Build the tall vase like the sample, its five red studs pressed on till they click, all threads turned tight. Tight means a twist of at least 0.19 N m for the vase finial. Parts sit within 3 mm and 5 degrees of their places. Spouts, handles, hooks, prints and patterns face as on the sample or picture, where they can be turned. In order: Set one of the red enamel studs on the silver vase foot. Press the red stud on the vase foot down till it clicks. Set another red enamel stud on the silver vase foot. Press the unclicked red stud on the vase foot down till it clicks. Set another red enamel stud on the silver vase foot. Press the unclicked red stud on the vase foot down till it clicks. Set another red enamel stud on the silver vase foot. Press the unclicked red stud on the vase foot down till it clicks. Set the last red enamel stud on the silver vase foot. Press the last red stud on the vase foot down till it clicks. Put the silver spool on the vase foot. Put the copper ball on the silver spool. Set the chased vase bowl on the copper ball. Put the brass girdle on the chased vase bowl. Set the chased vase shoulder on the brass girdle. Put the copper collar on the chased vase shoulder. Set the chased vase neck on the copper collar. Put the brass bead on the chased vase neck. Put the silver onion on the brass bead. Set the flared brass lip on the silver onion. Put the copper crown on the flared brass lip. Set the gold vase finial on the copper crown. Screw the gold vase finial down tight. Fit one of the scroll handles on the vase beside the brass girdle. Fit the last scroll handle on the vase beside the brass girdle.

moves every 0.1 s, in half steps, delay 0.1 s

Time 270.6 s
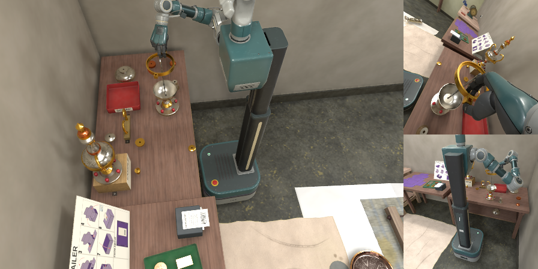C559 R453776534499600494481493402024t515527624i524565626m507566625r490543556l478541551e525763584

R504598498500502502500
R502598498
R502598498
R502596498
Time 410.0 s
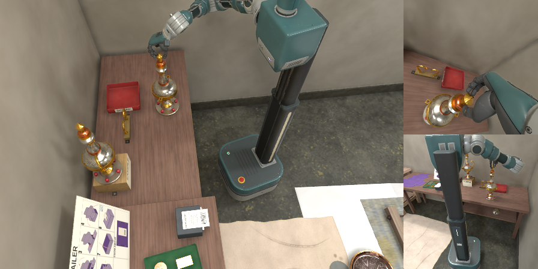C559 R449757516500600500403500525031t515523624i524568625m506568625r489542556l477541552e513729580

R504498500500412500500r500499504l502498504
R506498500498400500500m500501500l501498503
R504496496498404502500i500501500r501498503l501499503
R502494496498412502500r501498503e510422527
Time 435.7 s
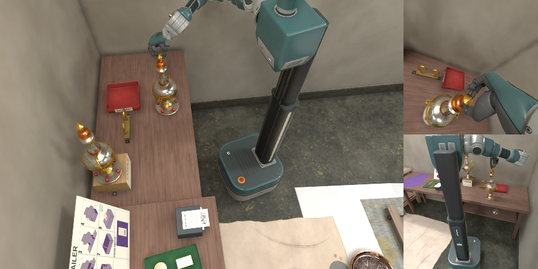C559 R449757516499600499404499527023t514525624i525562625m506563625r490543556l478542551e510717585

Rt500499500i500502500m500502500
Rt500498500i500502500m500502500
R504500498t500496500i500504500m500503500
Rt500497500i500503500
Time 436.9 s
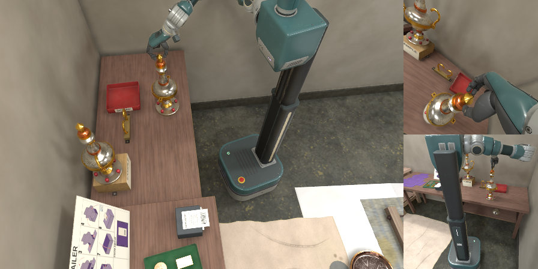C559 R450758516501600501406501467032t515523624i524571626m506570625r490540563l478540557e518703594

R500496496498416502500r500500502
R500496496498422502500r500500502
R502496498498424502500l501500501
R502496498498424502500
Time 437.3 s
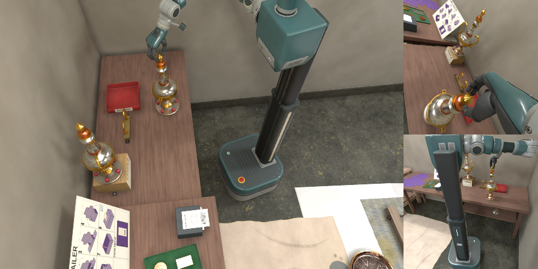C559 R450758516500600501440500420032t515523624i524571626m506570625r490540565l478540558e519699596

R504498498500418500500
R504498498500408500500l500499501
R504500496500398500500
R504498496500394500500
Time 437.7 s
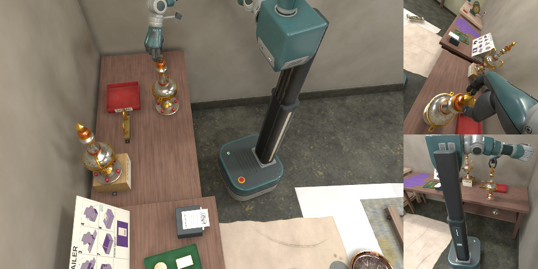C559 R450758516500600500502500400032t515523624i524571626m506570625r490540566l479539559e511710589

R506498496500398500500
R506498498500408500500
R506498500502434500500t500504500i500494499m500496500e457510453
R504498500502468500500t500499500
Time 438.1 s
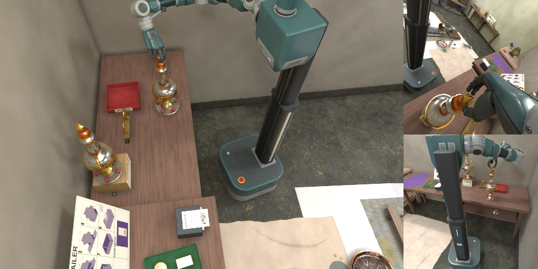C559 R450757515500600499561499421032t515523624i524570626m506570625r490540566l478539560e500717576

Ri500494500m500496500
Ri500496500m500496500
Ri500496500m500496500
Ri500499500m500496500
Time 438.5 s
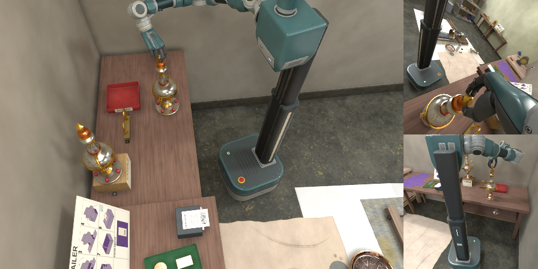C559 R450757516500600500564500423027t515522624i524564625m506565625r490540566l478539560e499717575

Rm500495500
Rt500503500i499498500m500499500
Rt501512498i499494498m500496498r500500498l500501498
Rt501519495i498490497m500492496r500500497l501500497
R502500500500518502500t501517496l501501497
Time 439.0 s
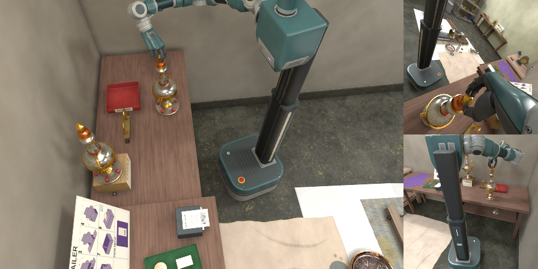C559 R450757516500600500564500423023t515525624i524563625m506563625r490540564l478539558e499717575

R504500500500550502500t501513497i499492498m500494497r500500497l501501497
R504500500500580500500t501513497m500493497r500500497
R502500502500596500500t502516496i499491497m500492497l500500498
R502500502500604500500t503518495i498490496m499491496r500500497l500500498
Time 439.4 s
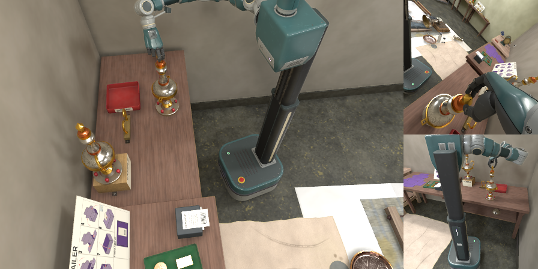C559 R450757516500600500528500404023t514525624i524563625m506563625r490540561l479540555e505715582

R502500502500604500500t503519495i498489496m499490496l500500498
R502500500500598500500t503518495r500501497l500501498
R504500500500586502500l500501498
R504500500500580502500
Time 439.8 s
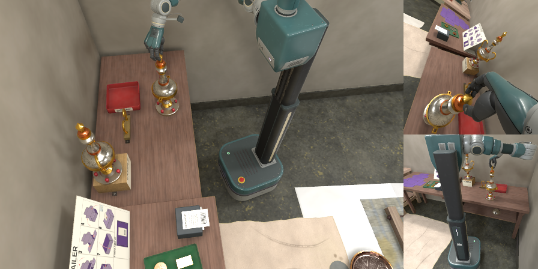C559 R450758516500600500451500413022t514526624i524563625m506563625r490541558l479541552e518701595

R504500500500576500500r499501499l500501499
R504500500500576500500
R506502500500576500500
R504502500500586500500t503518495r500501499
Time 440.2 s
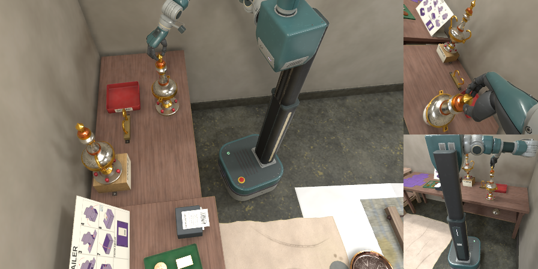C559 R449757516500600500412500452022t515526624i524563625m506563625r490542557l478542551e519700596

R504502500500598500500
R504500500500598500500
R504500498502588500500
R504500498502558500500
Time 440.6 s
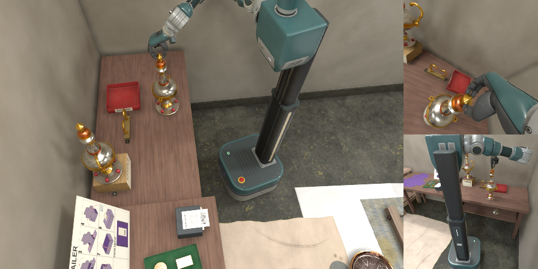C559 R449757516500600499402500518022t515526624i524563625m506563625r490542556l478542551e512715587

R504500498502524500500
hold
Rt503513497i498491498m500493498r500501499
Rt502510498i498493498m500495498
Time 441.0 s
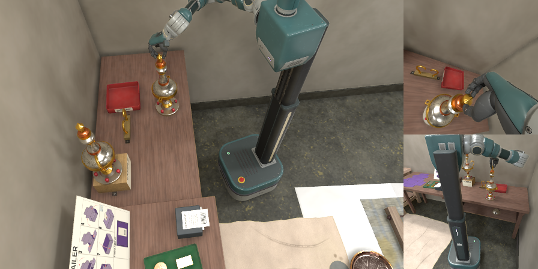C559 R449757516499600500404500528022t515526624i524563625m506562625r490542556l478542551e510718584

Rt501504499i499497499m500498499
Rt499500500i500500499m500500499r500499500
Rt500499500i501501500m500501500
Rt500499500i500501500m500502500
Rt500498500i500502500m500502500
Rt500497500i500503500m500503500
Rt500498500
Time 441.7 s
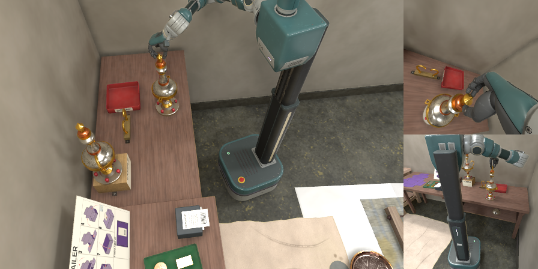C559 R449757516500600500404500528029t515523624i524566625m506566625r490542556l478542551e510719584

R502498498500498500500t500501500i500501500
R502498500500474500500i500502500m500503500r500498503l501498502
R504498500500440500500i500502500r500499506l500499503
R506498500500414500500r500499505l501498506
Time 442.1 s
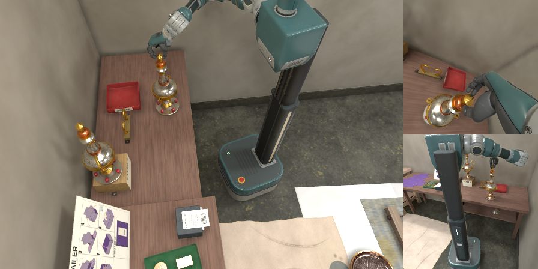C559 R449758516500600500400500508031t515523624i524569625m506569625r490541559l478540553e513713589

R506498500498400502500
R504498498498404502500i499501500r500500502l500500503
R502496498498414500500r500500502l500500502
R500496496498420500500r500500502l500500502
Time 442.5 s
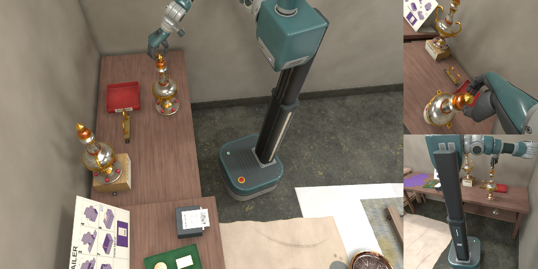C559 R450758516500600501414501449032t515523624i524570625m506570625r490541562l479540557e519701595

R500496498498422502500r500500502
R502496498498424502500r500500502
R502498498498420502500r500500502
R504498498500410500500
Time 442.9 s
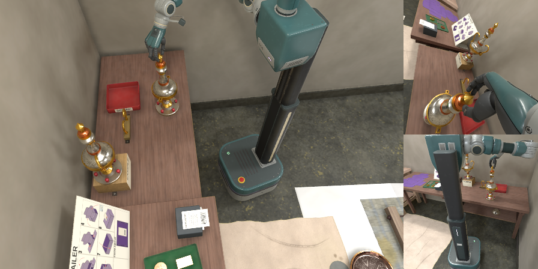C559 R450758516500600500455500411032t515523624i523570625m506570625r490541565l479539559e518700595

R504498496500402500500
R504498496500396500500
R506498496500398500500
R506498496500406500500e438528434
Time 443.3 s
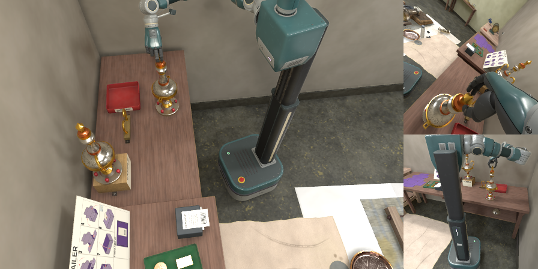C559 R450758516500600499533499406032t515523624i523570625m506570625r490541566l479539559e506716582

R506498498502424500500t500503500i500496500m501497500
R504498500502456502500t500499500i500495500m501496500
Rm500496500
R506500500502498500500t499499500i500495500m500496500
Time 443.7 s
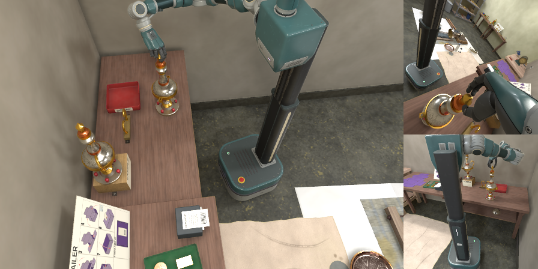C559 R450757516499600499564500423029t516523624i523566625m507566625r490541566l479539559e500717575

Ri500495500m500496500
Ri500495500m500496500
R502498500i500499500m500495500
Rt500507499i500497499m500498499
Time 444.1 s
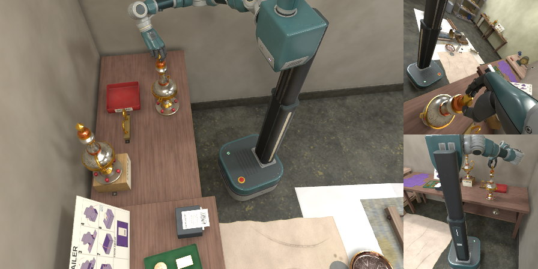C559 R450757515500600500564500424026t515522624i524563626m506563626r490541566l479539559e499717575

Rt501515497i499493498m500495498r500500497l500500498
Rt502521495i499490497m499493496
R502500500500510500500t501514497i499492497m499494497r500500497l501500497
R502500500500540500500r500500497
R502500500500572500500i498491497m500493497l501501498
